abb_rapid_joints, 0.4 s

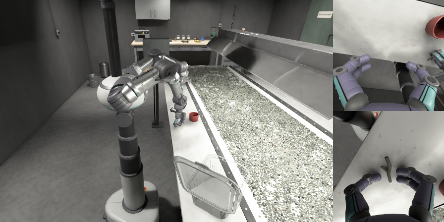R joints 123 -24 24 94 -18 -28 2, 303 8 906, 0 0 -100, 69 72 0, 22, tips 0 -16 84, 8 16 84, -8 16 84. L joints 120 51 61 107 106 80 -35, 332 205 1035, 0 0 -100, 9 -100 0, 55, tips 0 34 87, 8 -33 88, -8 -32 88. Torso joints 384. Camera 172 -917 1492, 6 88 -46, 100 -6 1
T_ROB_R: MoveAbsJ [122.7,-23.6,23.8,93.5,-18.1,-27.7,2.0], vmax, fine, tool0;
T_ROB_R: g_MoveTo 21.6;
T_ROB_R: Set_thumb [0.0,-16.5,83.7];
T_ROB_R: Set_index [7.6,16.4,84.2];
T_ROB_R: Set_middle [-7.6,16.4,84.3];
T_ROB_L: MoveAbsJ [119.6,51.0,61.1,107.1,106.1,80.2,-34.7], vmax, fine, tool0;
T_ROB_L: g_MoveTo 54.5;
T_ROB_L: Set_thumb [0.0,33.5,87.4];
T_ROB_L: Set_index [7.6,-32.5,88.5];
T_ROB_L: Set_middle [-7.6,-32.1,88.3];
Set_torso [383.8];

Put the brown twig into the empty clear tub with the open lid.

T_ROB_R: MoveAbsJ [122.4,-23.6,23.7,93.2,-18.1,-27.9,2.0], vmax, fine, tool0;
T_ROB_R: g_MoveTo 9.7;
T_ROB_R: Set_thumb [0.0,-11.7,84.5];
T_ROB_R: Set_index [7.6,9.0,84.4];
T_ROB_R: Set_middle [-7.6,9.0,84.5];
T_ROB_L: MoveAbsJ [119.6,51.0,61.1,107.0,106.1,80.2,-34.8], vmax, fine, tool0;
T_ROB_L: Set_thumb [0.0,34.3,87.6];
T_ROB_L: Set_index [7.6,-33.1,87.8];
T_ROB_L: Set_middle [-7.6,-31.7,88.3];
